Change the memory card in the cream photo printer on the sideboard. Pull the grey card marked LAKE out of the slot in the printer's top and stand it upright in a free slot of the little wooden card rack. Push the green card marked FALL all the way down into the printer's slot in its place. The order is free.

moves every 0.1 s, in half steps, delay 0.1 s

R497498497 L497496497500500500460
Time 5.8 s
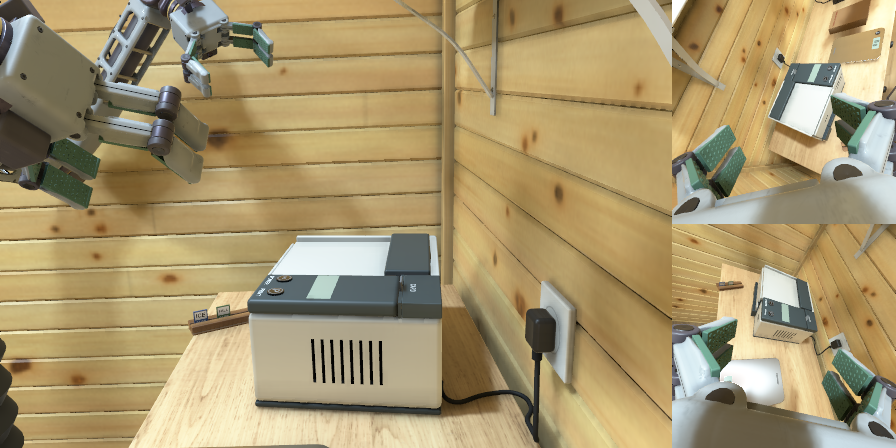C514 R460518369542560568590478463112e411545255 L461497492561563452422536448112e360535527

L501506496506508494460
L504522492518518485460
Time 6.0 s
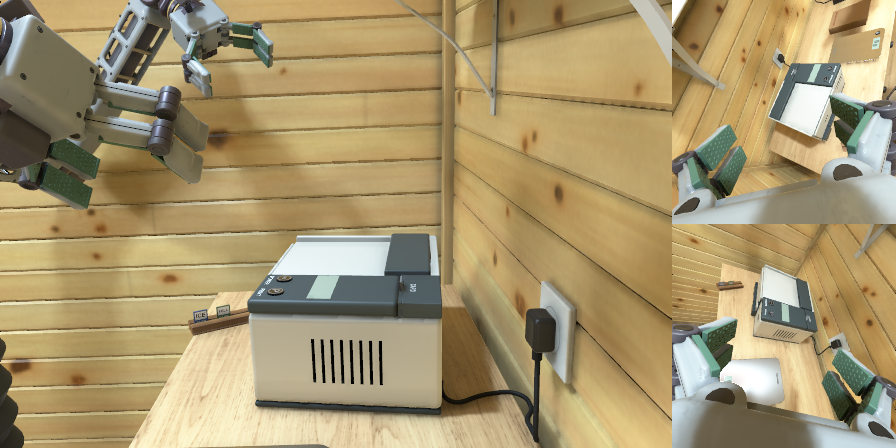C514 R460518369542561568590479463112e411545255 L461497492561563452422536449105e359535527

L509540489530530477460
L512552487540542469470
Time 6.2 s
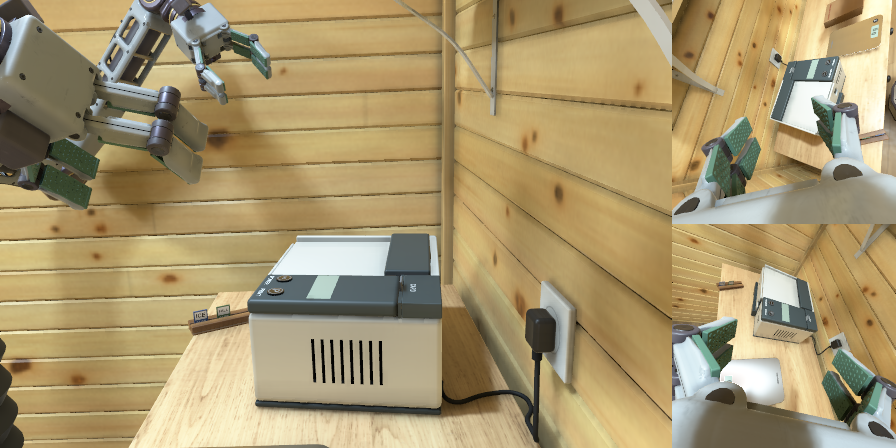C514 R460518369542561568590479463112e411545255 L462500491561563452421545459067e359537527

L514556485546548463500e504546482
L515554482548548462500e512550479
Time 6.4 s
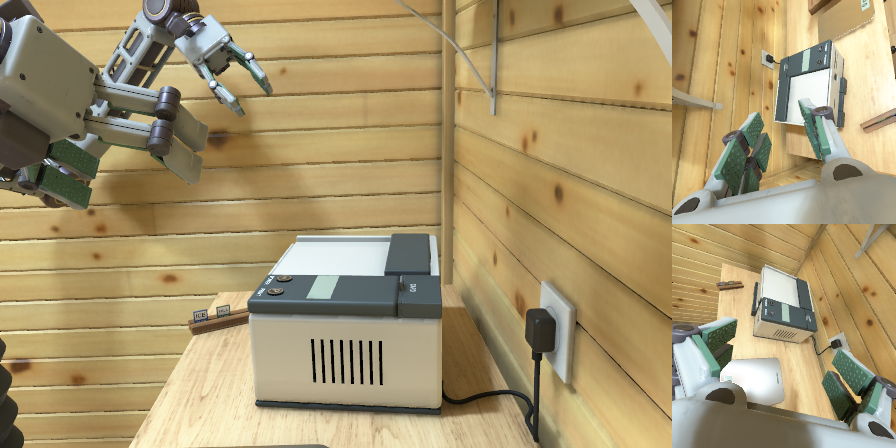C514 R460518369542561568590479463112e411545255 L464507490561563452422560480048e359540525

L516552480548548462500
L517552477550552461500
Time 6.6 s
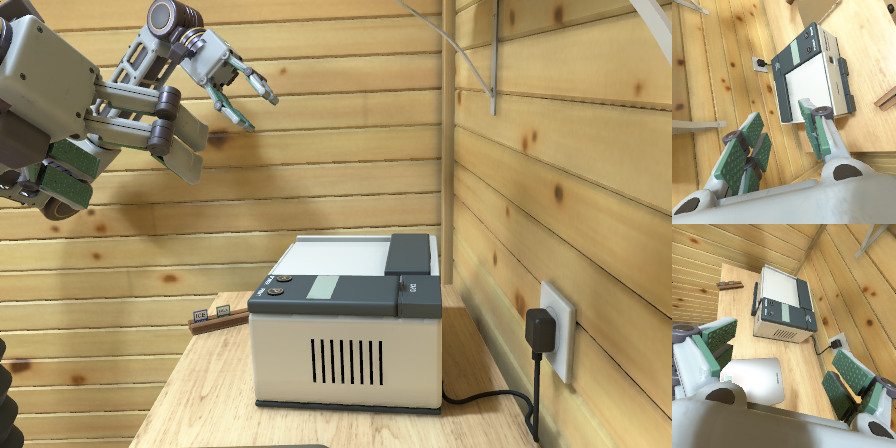C514 R460518369542561568590479463112e411545255 L466513488561563452430571505048e360546523

R497496499 L519550476552552461500
L521546474552552461500
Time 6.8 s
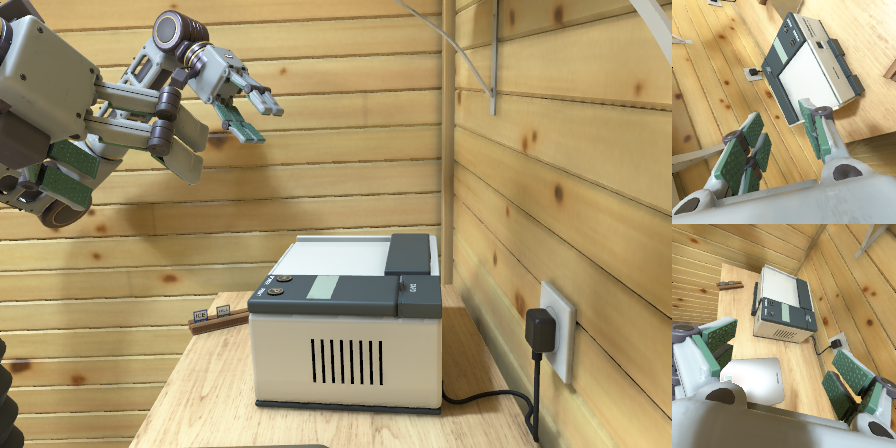C514 R460518369542561568590479463112e411545255 L468519486561563452444577532048e360550521

L521542474551552463500
L522540473553552463500
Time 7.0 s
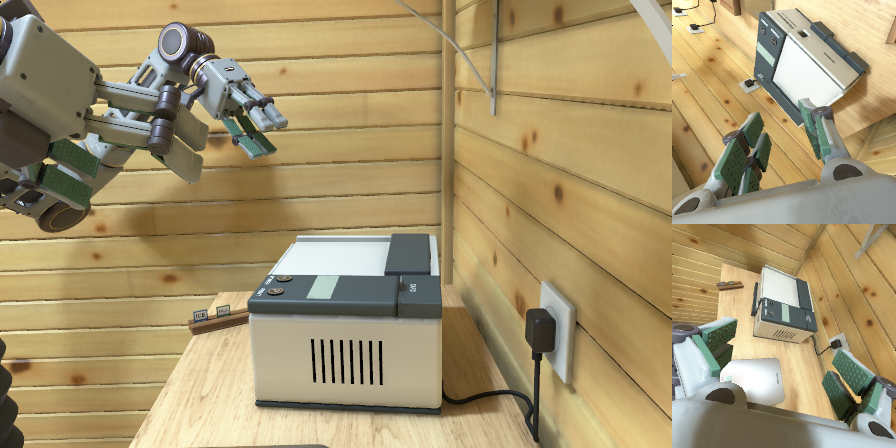C514 R460518369542561568590479463112e411545256 L471524484560564453463575555048e360551520

L524538471554554460500
L523536469555554462500
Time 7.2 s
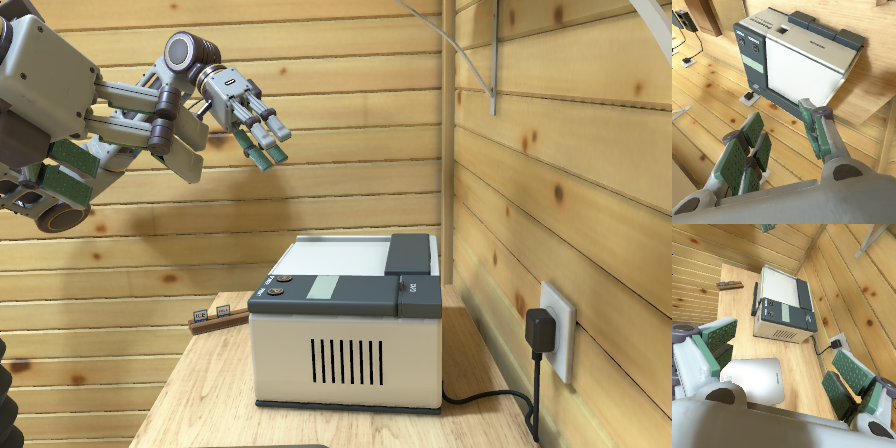C514 R460518369542561568590479463112e411545256 L473528481560565454486566574048e360552520

L524534466555556462500
L526532464556558461500e511472513
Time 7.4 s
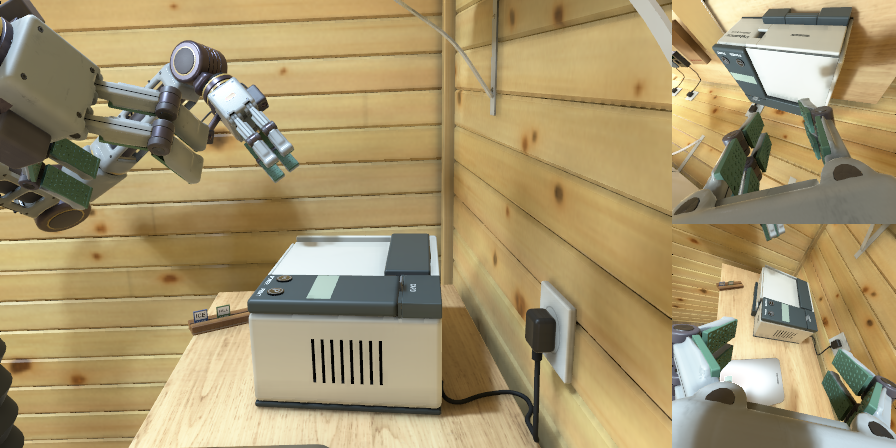C514 R460518369542561568590479463112e411545256 L476533478560566455510550586048e361551520

L529530460558560461500
L531526460560562460500
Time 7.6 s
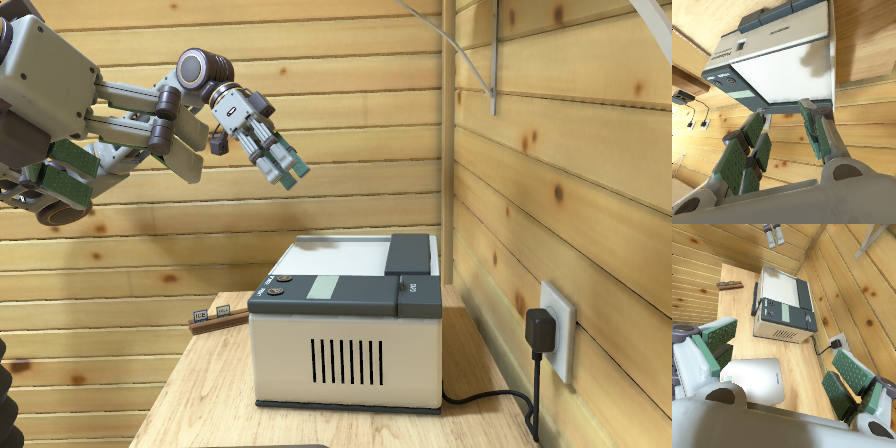C514 R460518369542561568590479463112e411545256 L480537474559568456536528589048e362549522

L531524460559562463500
L531520460556560466500
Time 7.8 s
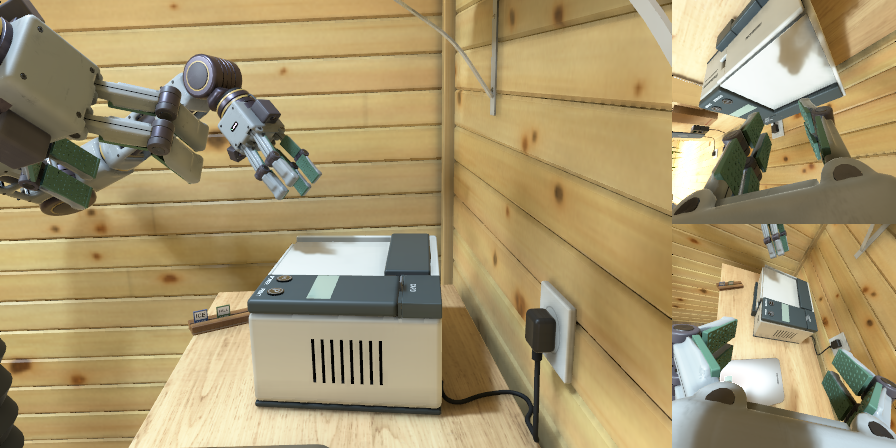C514 R460518369542561568590479463112e411545256 L483540469558569457558502582048e364545523

L526514464549552470500
L522510467544546474500
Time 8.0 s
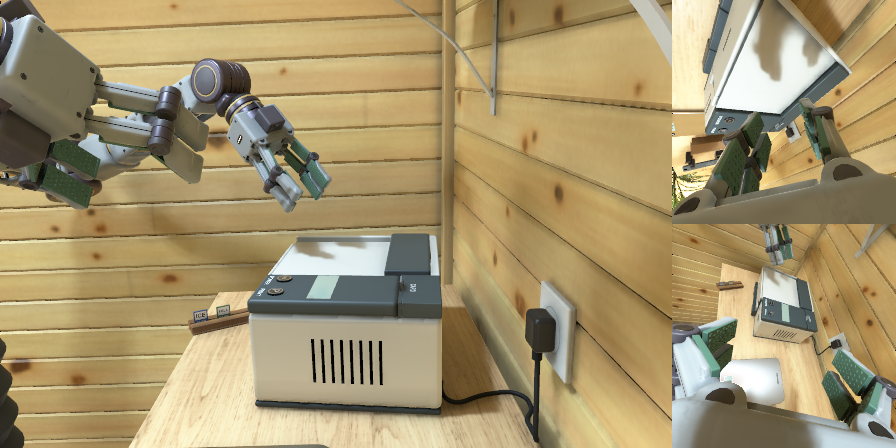C514 R460518369542561568590479463112e411545256 L487542465557571459573480566048e367539525

L521508469541544477500e550516485
L524506466543548477500e565562463
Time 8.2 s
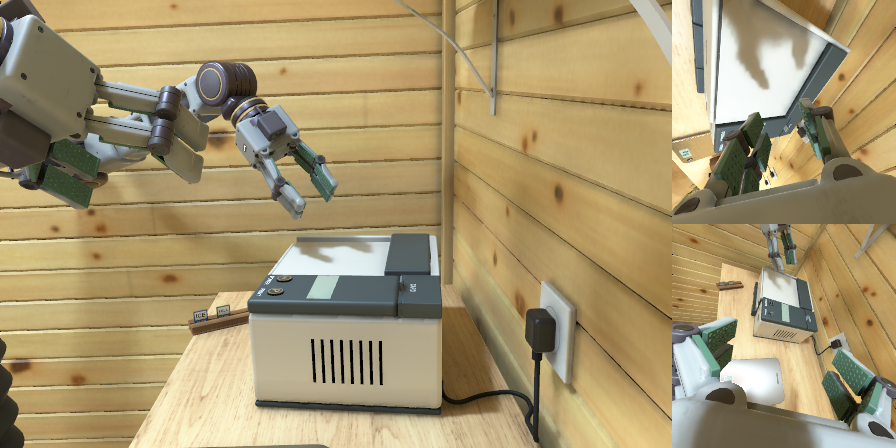C514 R460518369542561568590479463112e411545256 L489544462556573461580464548048e370535526

L526508459547552477500e570558459
L529508456549556477500
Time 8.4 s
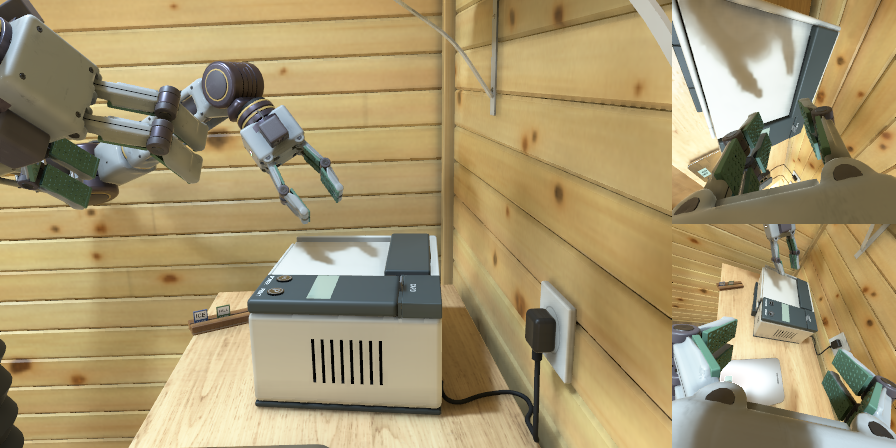C514 R460518369542561568590478463112e411545256 L492545458555574462583452526048e376541523

L531504455551558476500
L532504451553560477500
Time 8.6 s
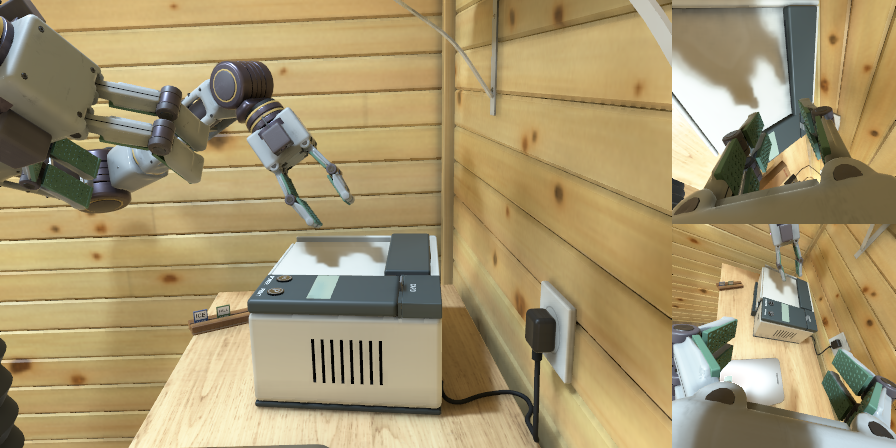C514 R460518369542561568590479463112e411545256 L496546454553577465582442499048e384544520

L535502448556564478500
L535502443557570482500
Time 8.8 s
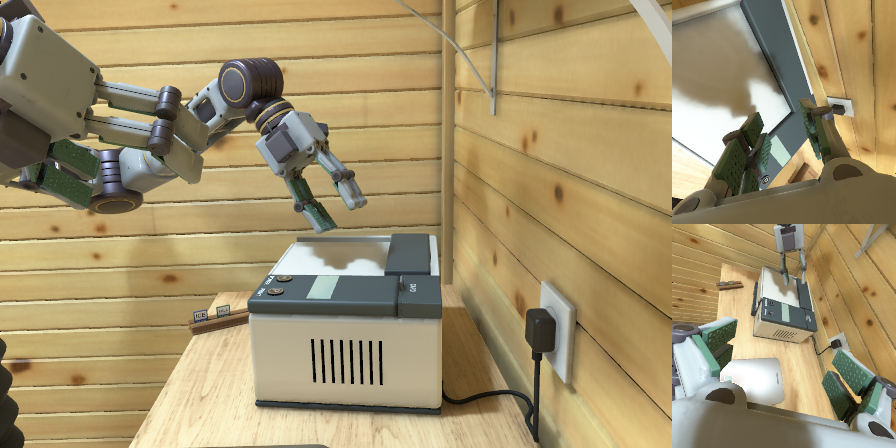C514 R460518369542561568590478463112e411545255 L500547449552579468573440468048e391544517

L537500443558572484500
L537498441559572486500
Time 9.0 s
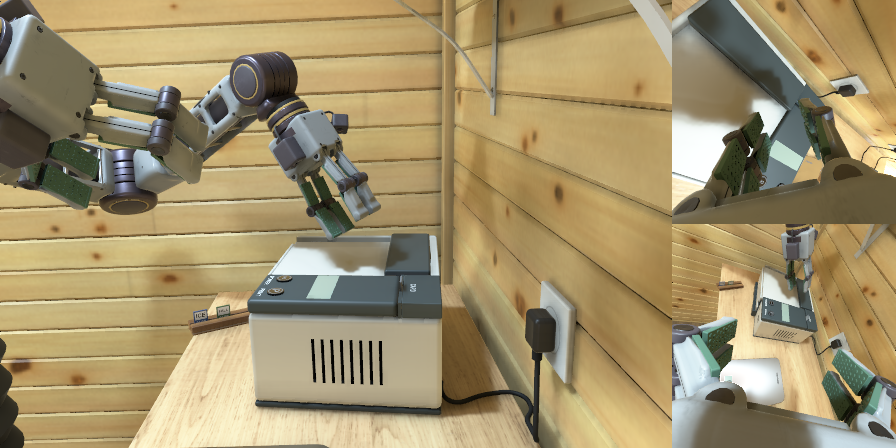C514 R460518369542561568590479463112e411545256 L504548443548583472558446439048e399543512

L538496438558572490500
L535496437556570496500
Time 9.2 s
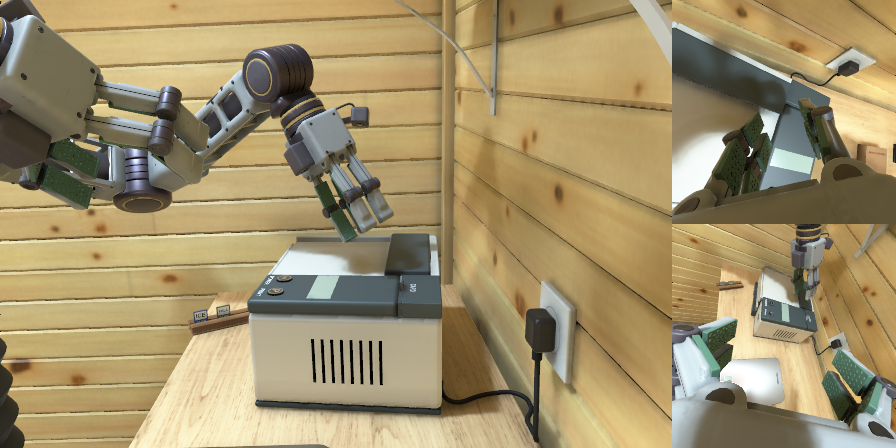C514 R460518369542561568590479463112e411545256 L509548436545586478535460415048e408542507

L532494440549564500500
L527494448541552503500
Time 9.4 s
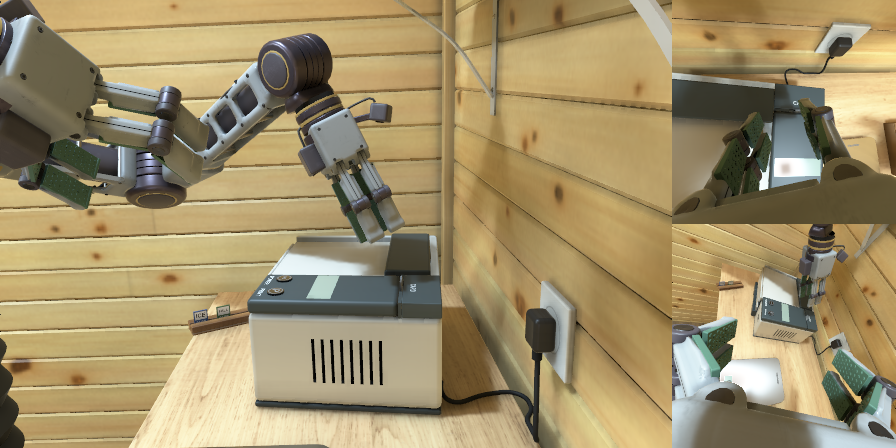C514 R460518369542561568590479463112e411545256 L513548430541590485512478403048e417538500

L520494459531538504500e551462451
L512494473521524505500
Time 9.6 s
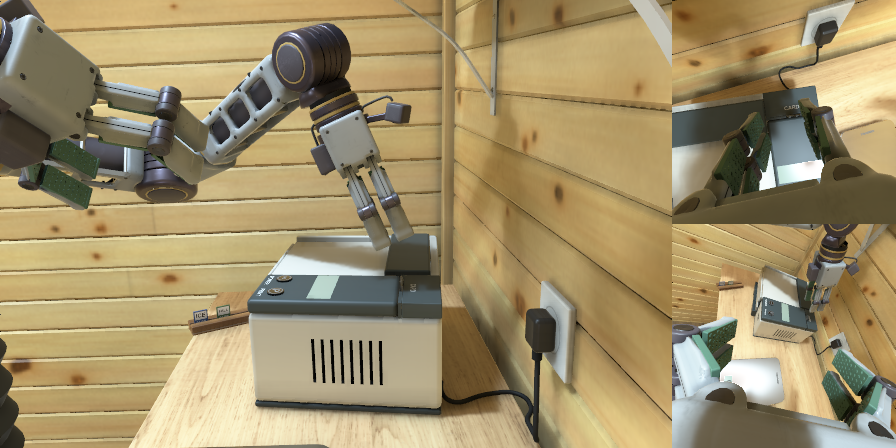C514 R460518369542561568590479463112e411545255 L515548426538592489498489401048e424535494

L506494485512512504500
L501496491
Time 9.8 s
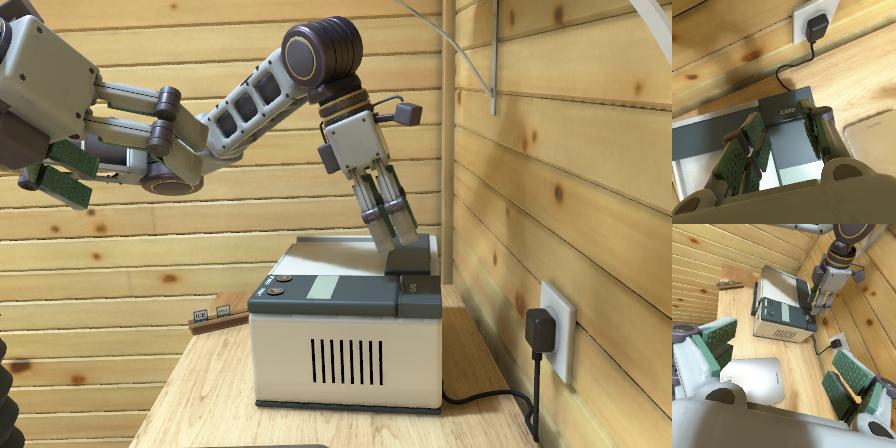C514 R460518368542560568590479463112e411545255 L517547422534594494487499401048e428531490

L501498496502502499500
hold
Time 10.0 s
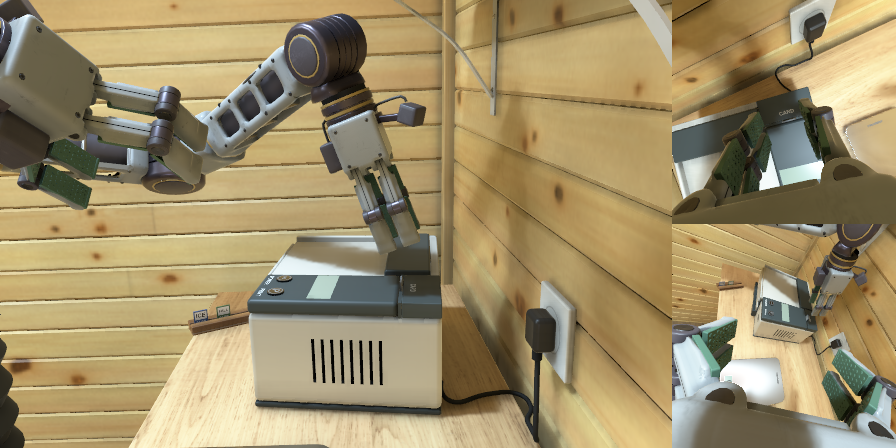C514 R460518368542560568590479463112e411545255 L517547421534594495487500401048e429530488

L498498501500500500500
hold
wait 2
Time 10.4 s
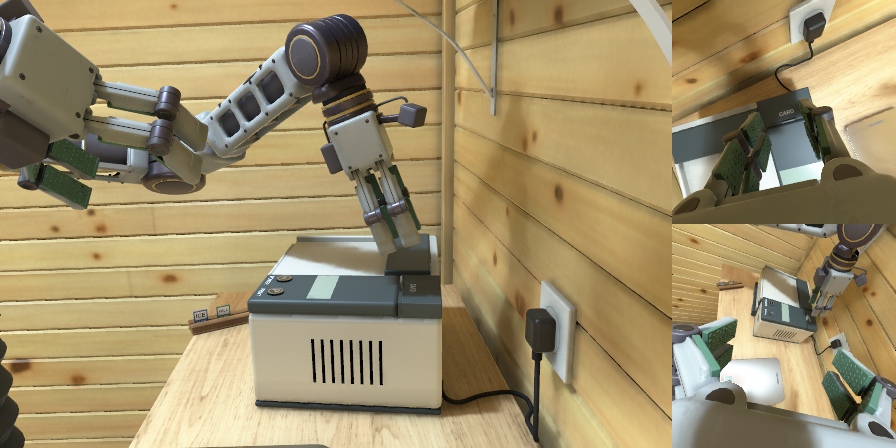C514 R460518369542560568590479463112e411545255 L518547421534594495486500401048e430530488

L496496501
L494494502
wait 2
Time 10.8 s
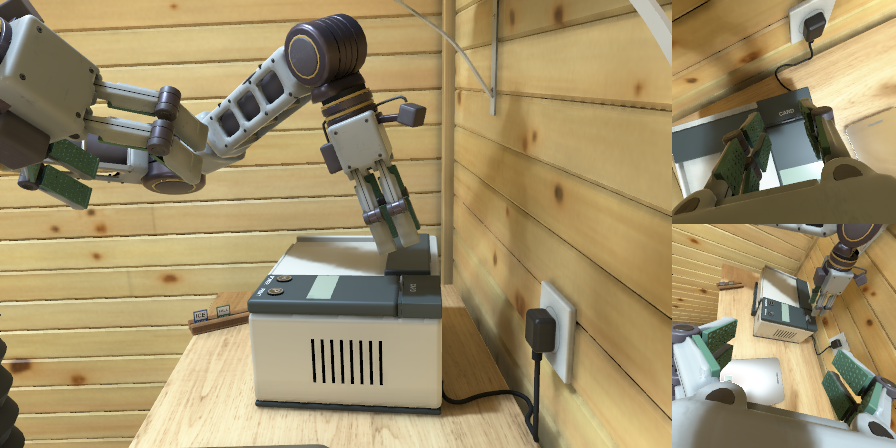C514 R460518369542560568590479463112e411545255 L517547421534594495486500401048e429530488

hold
L503506497500500500486
L509518495
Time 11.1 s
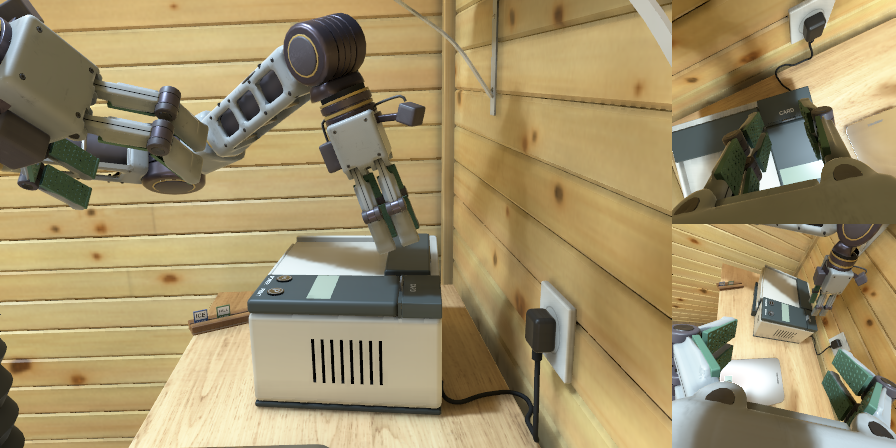C514 R460518369542560568590479463112e411545255 L517547421534594495486500401048e429530488

L513528495
L513532495
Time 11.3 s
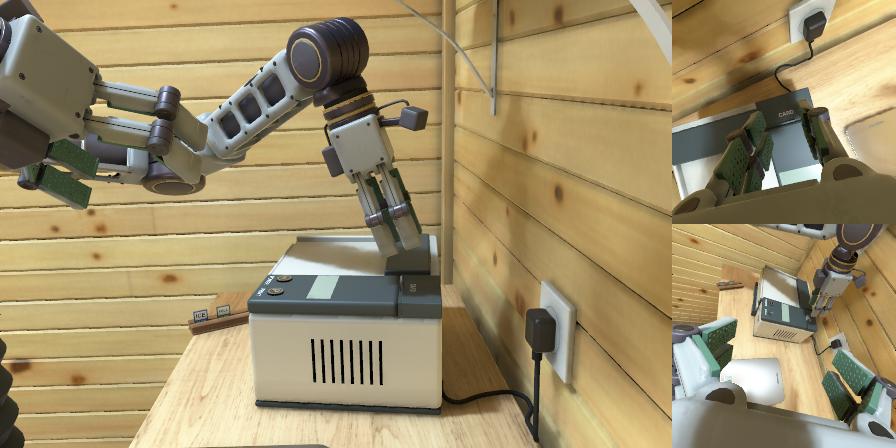C514 R460518369542560568590479463112e411545255 L518548421534594495486500401043e430531488

L509534495
L503530497
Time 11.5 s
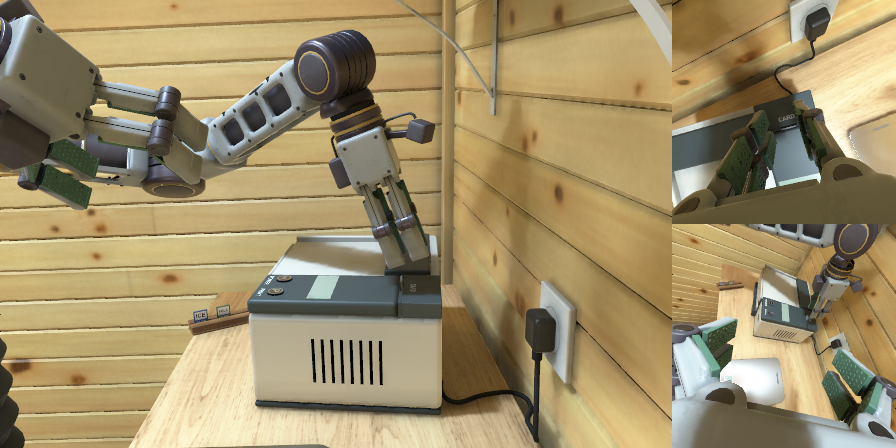C514 R460518369542560568590479463112e411545255 L520553420533594495486500401034e430532487

L500524500
L498516501
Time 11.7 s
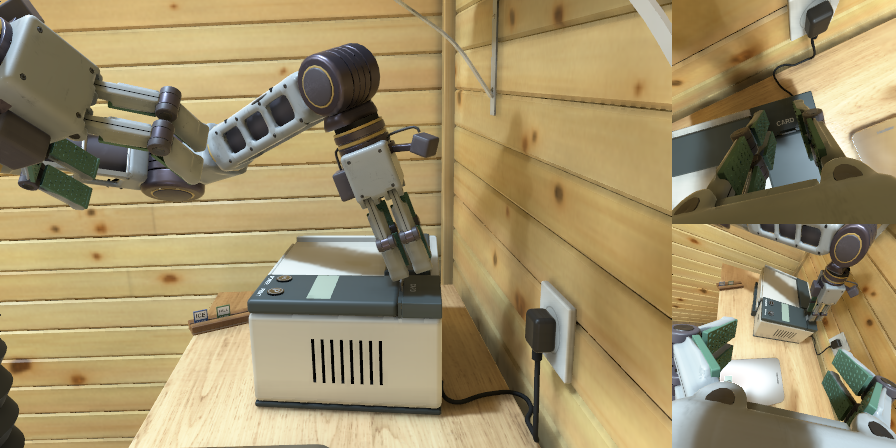C514 R460518369542560568590479463112e411545255 L521557420533594495486500401034e430533486

L498506501
hold
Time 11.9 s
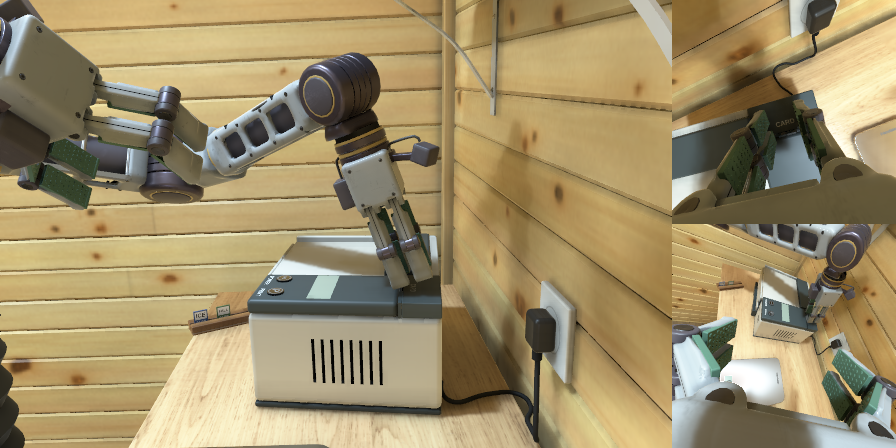C514 R460518369542560568590479463112e411545255 L521559420533594495486500401034e429534487

hold
L496498501500500500466
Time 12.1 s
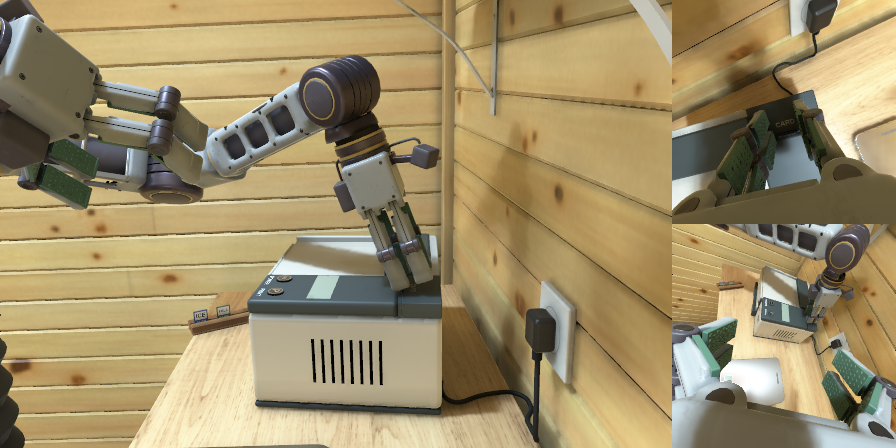C514 R460518369542560568590479463112e411545255 L521559420534594495486500401034e429534487

hold
hold
